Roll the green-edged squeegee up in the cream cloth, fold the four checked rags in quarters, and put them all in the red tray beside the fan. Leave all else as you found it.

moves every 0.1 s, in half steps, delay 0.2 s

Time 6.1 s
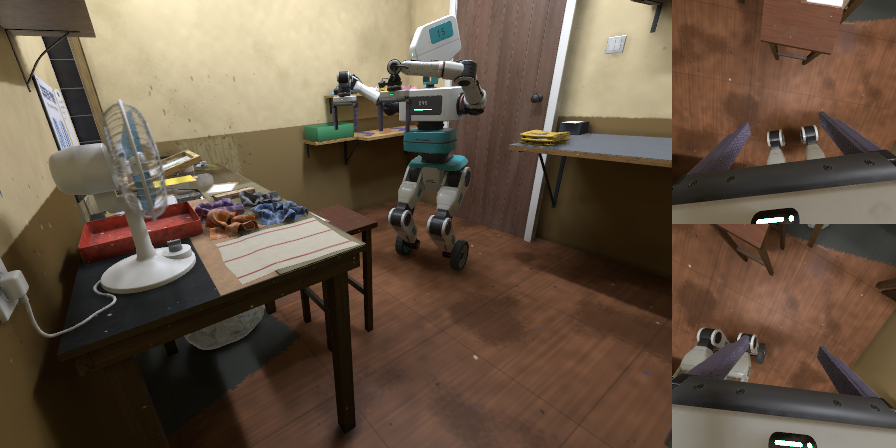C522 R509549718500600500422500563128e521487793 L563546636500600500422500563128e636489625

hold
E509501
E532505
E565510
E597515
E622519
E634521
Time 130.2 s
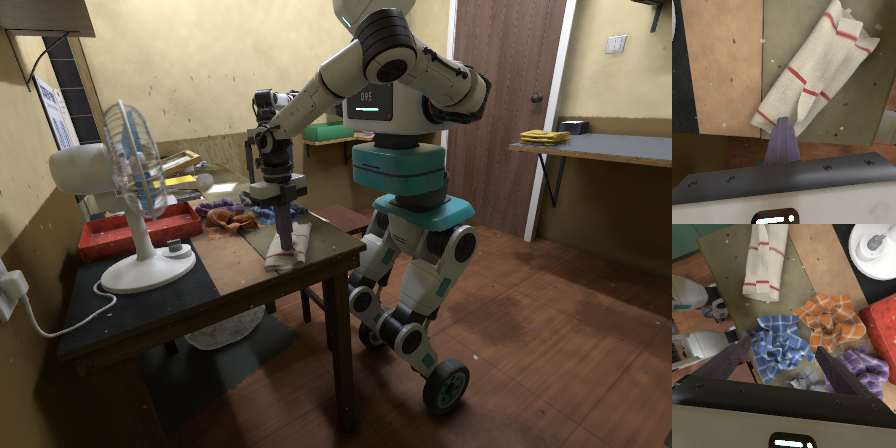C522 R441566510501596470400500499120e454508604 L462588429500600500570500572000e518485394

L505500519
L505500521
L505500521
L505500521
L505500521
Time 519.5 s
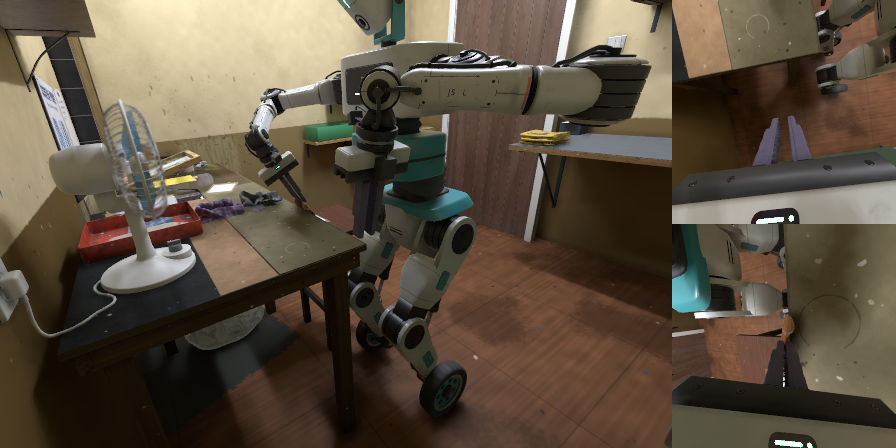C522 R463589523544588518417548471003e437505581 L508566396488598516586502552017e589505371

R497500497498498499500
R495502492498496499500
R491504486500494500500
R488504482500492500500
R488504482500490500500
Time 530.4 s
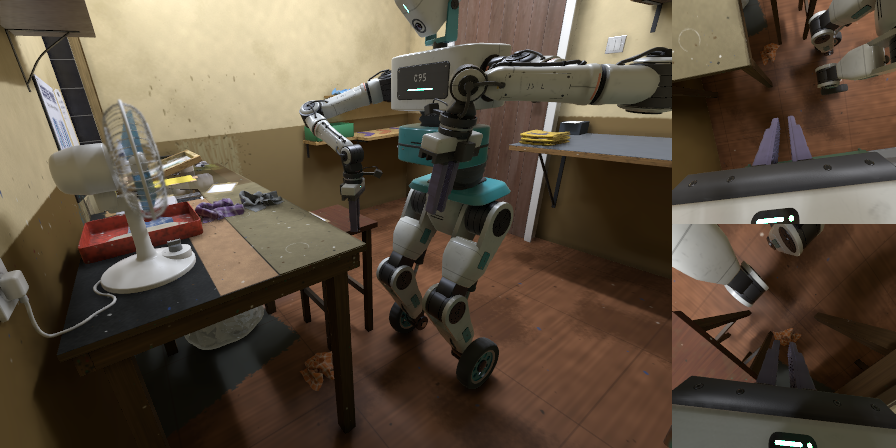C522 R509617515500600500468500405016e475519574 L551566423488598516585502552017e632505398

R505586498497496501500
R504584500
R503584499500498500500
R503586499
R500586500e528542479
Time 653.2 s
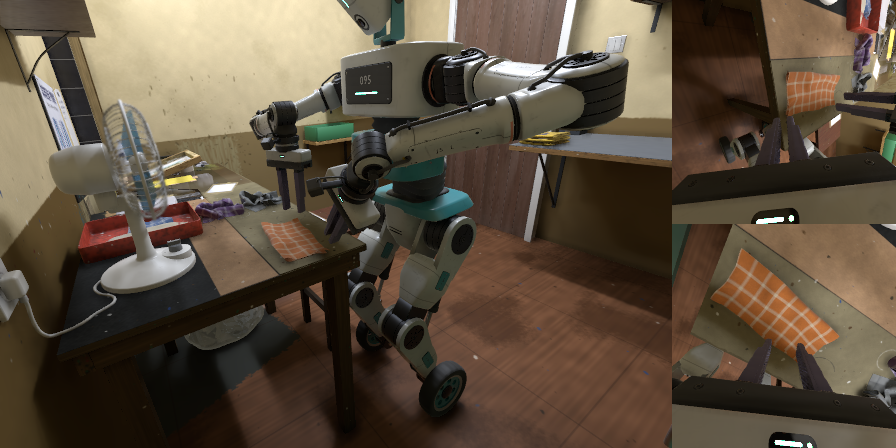C522 R462578471500600501419499559046e434523539 L491576418470577557457436564012e583505369

R495512479498528499500
R496512477499528502500
R496512477499530502500
R497512480500530500500
R497512480500528500500
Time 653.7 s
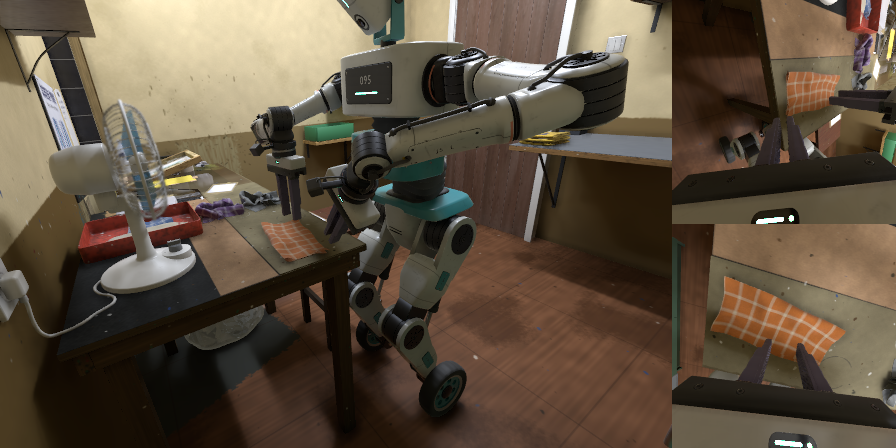C522 R461581465500600501438499579046e436526534 L491576418470577557457436564012e583505369

R497510484500522500500
R498506489500514500500
hold
R501500498497502501500
hold
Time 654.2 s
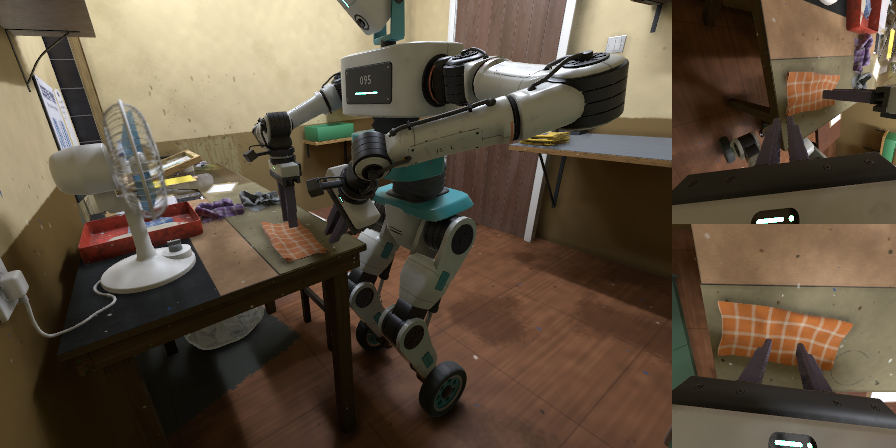C522 R460584461500600501458499591046e438528530 L491576418470577557457436564012e583505369

R500500500500500500500
hold
hold
R500522500
R500542500
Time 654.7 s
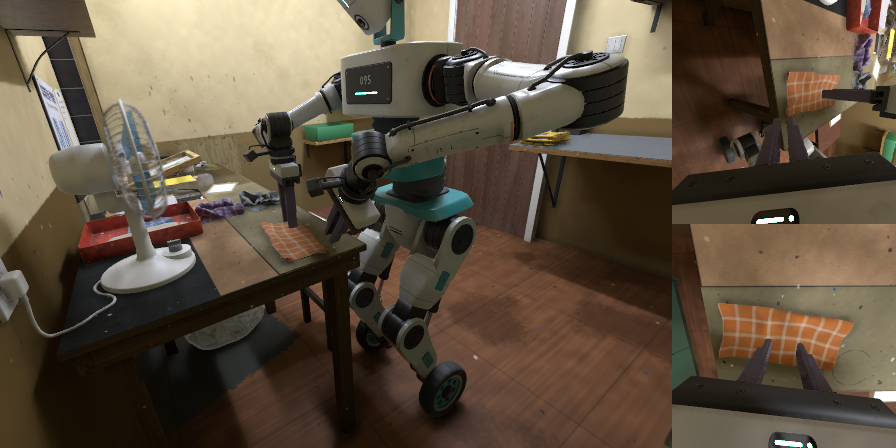C522 R460584460500600501459499591046e438529531 L491576418470577557457436564012e583505369

R499540502
R499528502
R500514500
hold
hold
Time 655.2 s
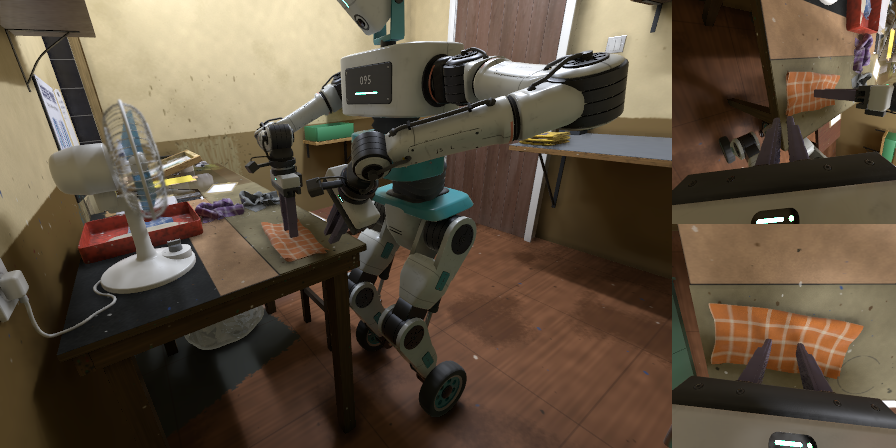C522 R460592460500600501459499591046e439532532 L491576418470577557457436564012e583505369

R500500500
R500502500
R501508496
R504512495
R503508497
Re498494499
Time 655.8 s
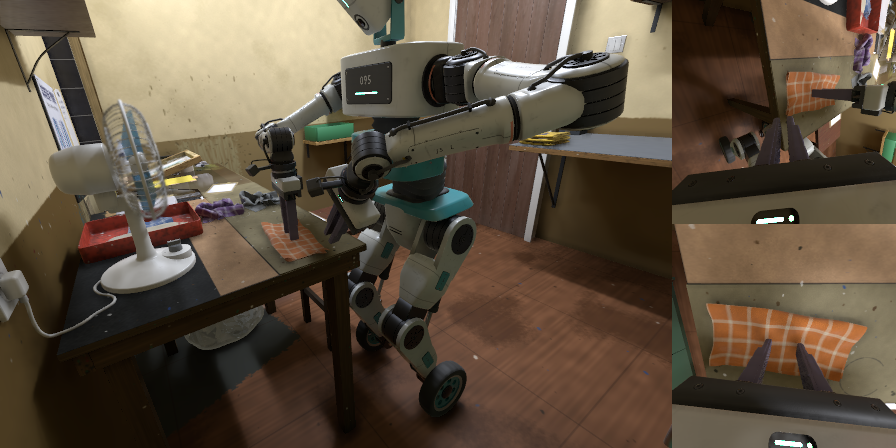C522 R461593460500600501459499591046e440532531 L491576418470577557457436564012e583505369

hold
R498500499
R500502500
R500504500
R500504500
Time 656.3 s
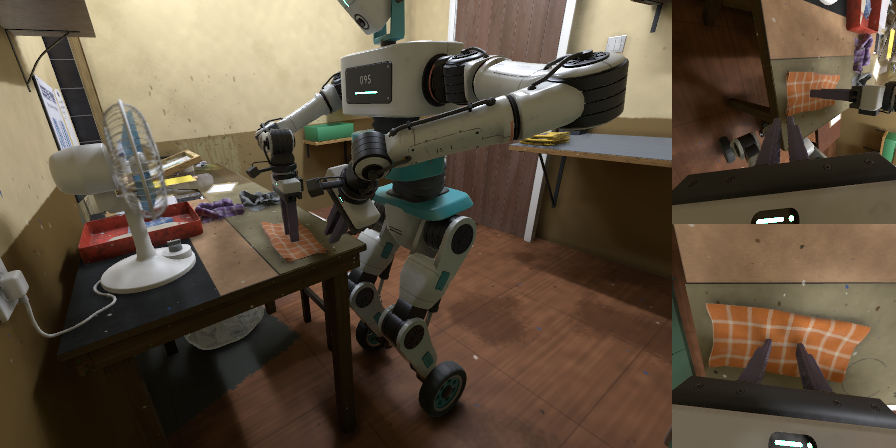C522 R461594460500600501459499591046e440532531 L491576418470577557457436564012e583505369

R500506500
R500506500
R500508500
hold
hold
R500508500500500500495
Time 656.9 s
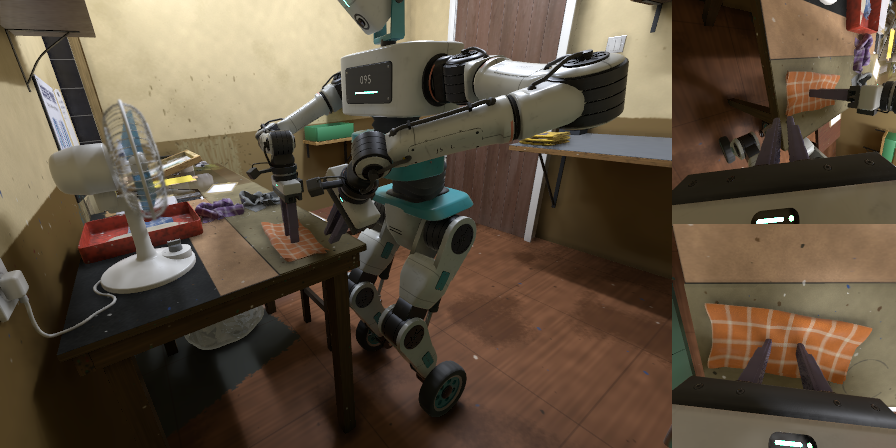C522 R461595460500600500459499591046e440533531 L491576418470577557457436564012e583505369

hold
R502506501
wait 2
R500506500502500501495
hold
R499506502500500500495
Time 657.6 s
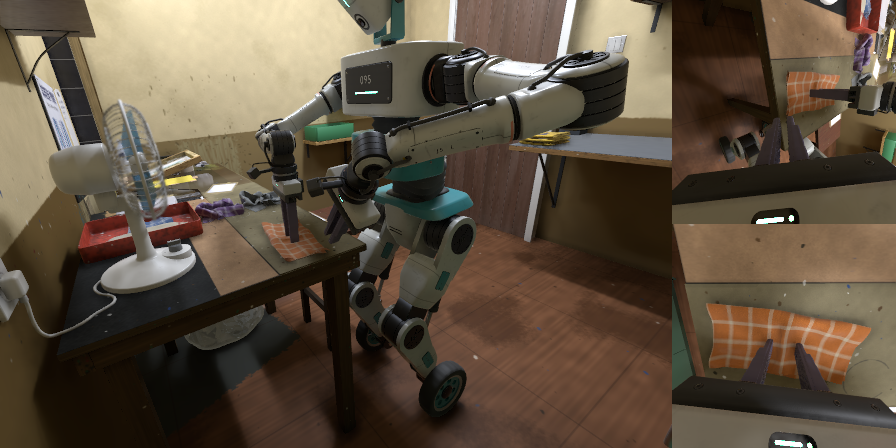C522 R461595459499600500459500591036e440533531 L491576418470577557457436564012e583505369

hold
R499506502501500498495
hold
R499506502502500501495
hold
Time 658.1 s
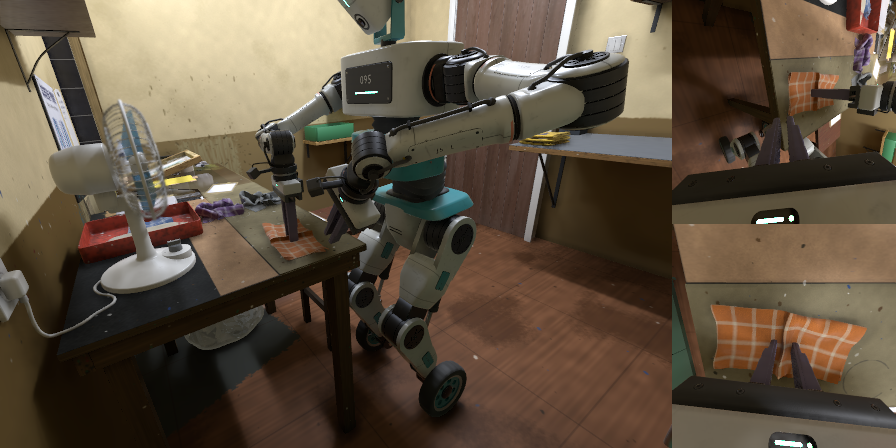C522 R461595459500600500459500591027e440533531 L491576418470577557457436564012e583505369

R502506501500500500495
hold
R499508502500500500495
hold
R502508501501500498496
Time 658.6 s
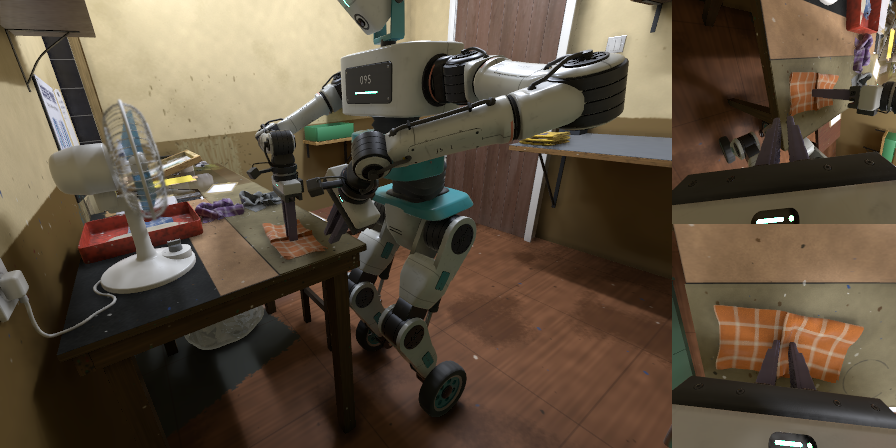C522 R461595460499600500459499591013e440533531 L491576418470577557457436564012e583505369

hold
R502506501500500500497
hold
R502510501501500498497
R502508501
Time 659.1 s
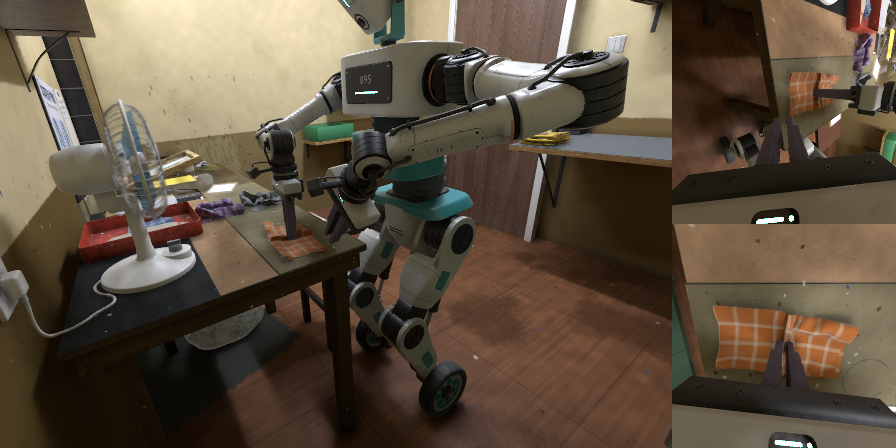C522 R461595459499600500459499591008e440532531 L491576418470577557457436564012e583505369

hold
hold
R501506503500500500497
hold
hold
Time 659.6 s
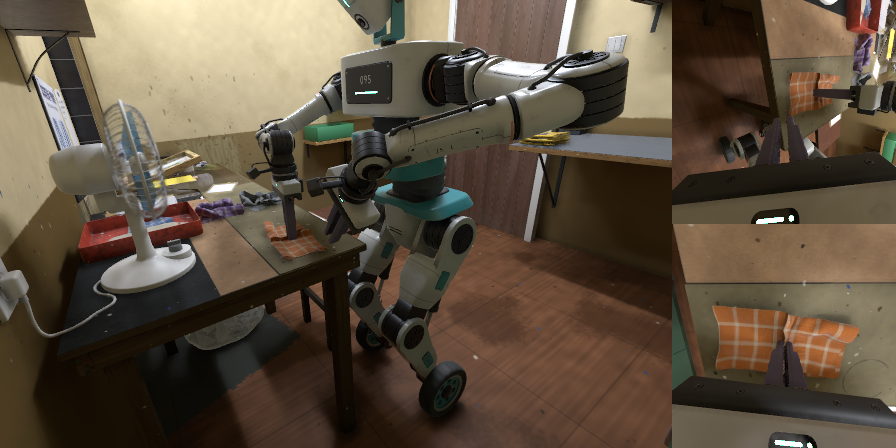C522 R461595459500600500459500591003e440533531 L491576418470577557457436564012e583505369

R502508501500500500504
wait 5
R501498503
R501486503
R500470500
R500458500
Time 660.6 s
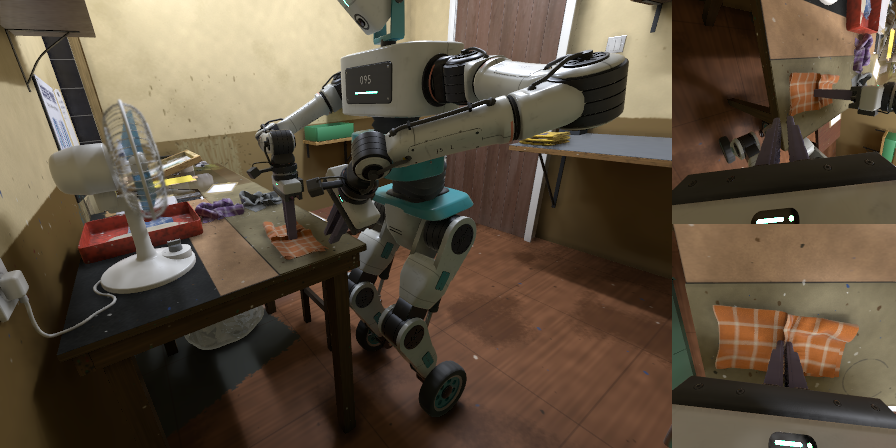C522 R461594460500600500459500591004e440533531 L491576418470577557457436564012e583505369

R500456500503498499500
R500454500
R500450500e486466492
R500448500e481450495
R500446500e481442495
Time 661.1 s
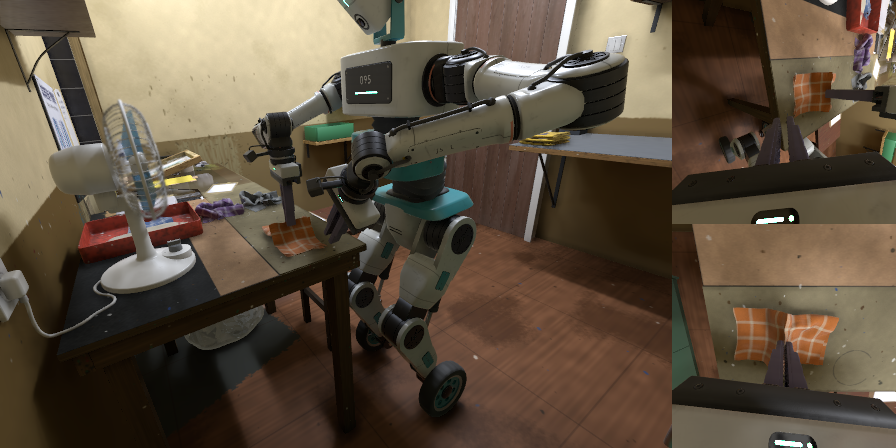C522 R461583460500600501458499591004e438529530 L491576418470577557457436564012e583505369

R501446498e485446494
R501446498e487446495
R499448502e488444498
R501458509499494497500e490462509
R502470518499484497500e491478518
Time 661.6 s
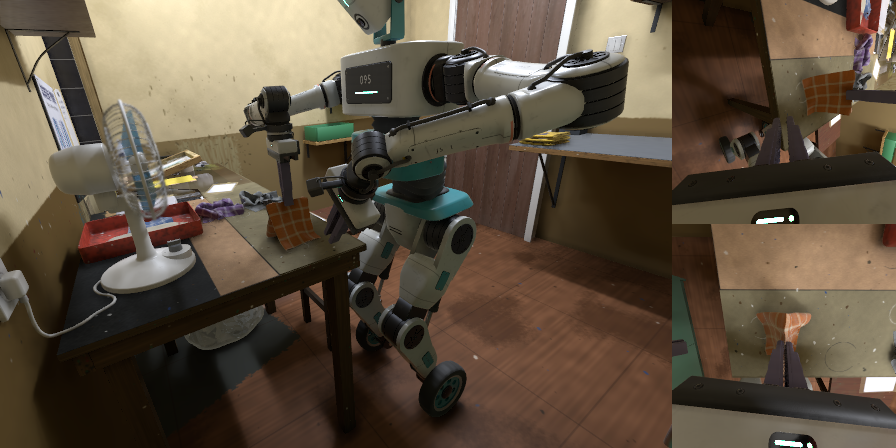C522 R461568460500600501458499591004e434514528 L491576418470577557457436564012e583505369

R502484529499476497500e492492527
R503492533500472496500
R504498536498470495500
R504498536498470495500
R504496536500470496500
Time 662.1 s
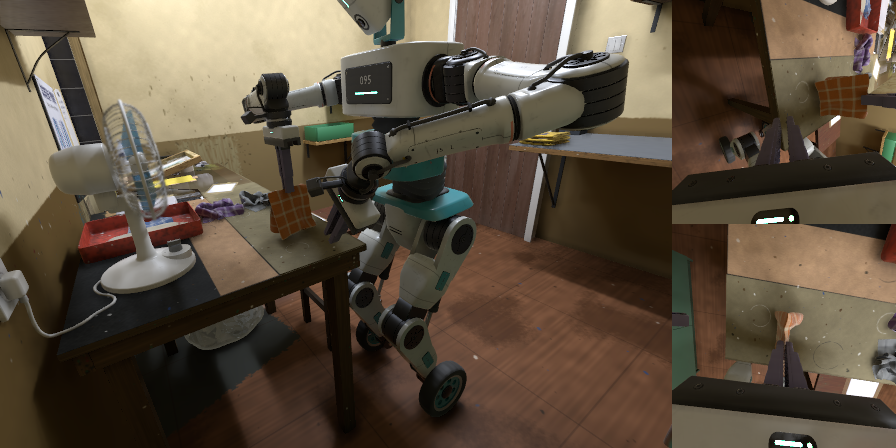C522 R461562466503600499442502581004e431508534 L491576418470577557457436564012e583505369

R503496537500470496500
R503498537498470495500
R504498536498470493500
R504496536500470496500
R504496536500470496500
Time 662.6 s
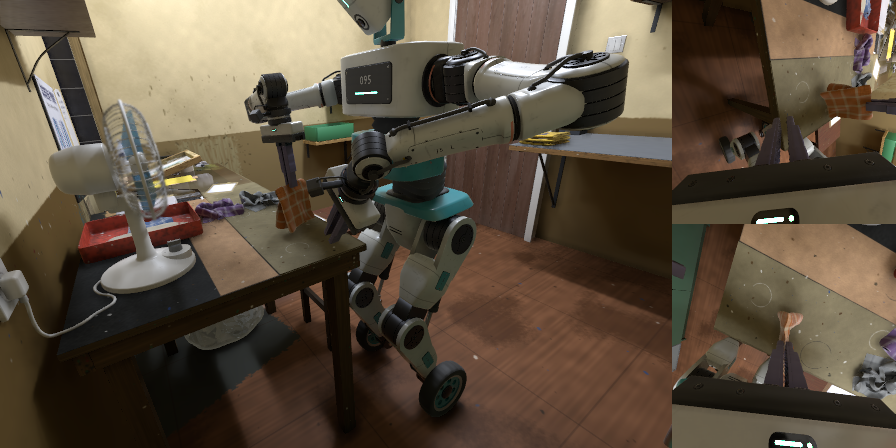C522 R462561476508600499421507561004e430509545 L491576418470577557457436564012e583505369

R503496537500470496500
R503496537498470495500
R503498537498470495500
R503498537500470496500
R505498538500472494500
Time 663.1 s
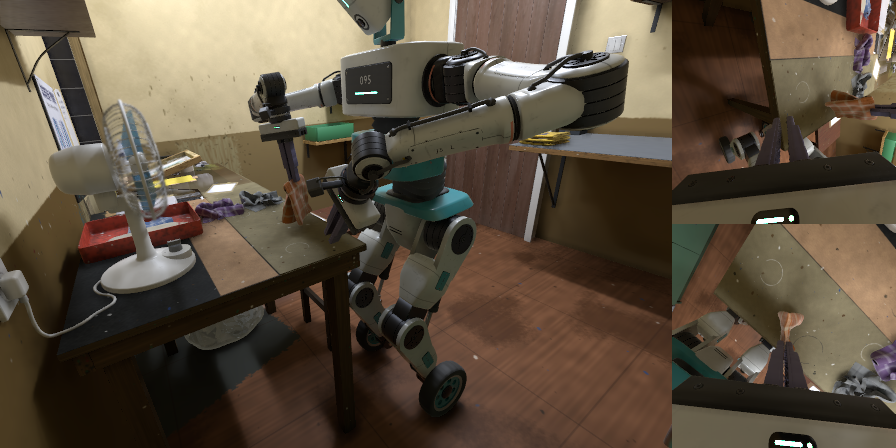C522 R463560486512599499408512536004e431509555 L491576418470577557457436564012e583505369

R505498538498472493500
R507500539499470491500
R508502541502470490500
R508502541502472490500
R508502541500472489500
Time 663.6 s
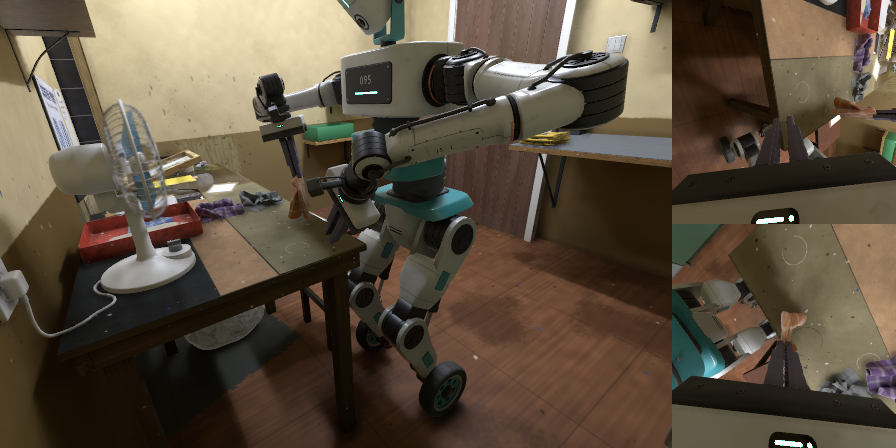C522 R465560497519598503402519509004e432510565 L491576418470577557457436564012e583505369

R510502542500472489500
R510502542502472490500
R508502541502470490500
R507502543500470489500
R507502543500472489500
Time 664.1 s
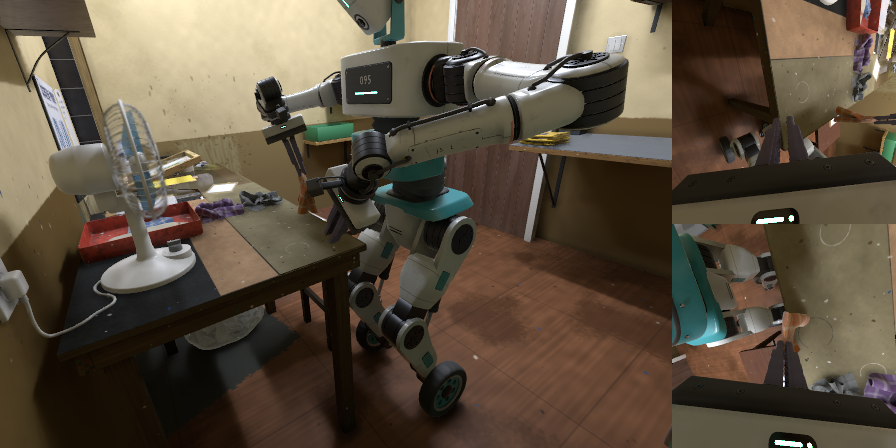C522 R467560509527596509406528483004e435510574 L491576418470577557457436564012e583505369

R508502541500472489500
R508502541502472490500
R506502541501472492500
R504500534500478494500
R504500523500484494500
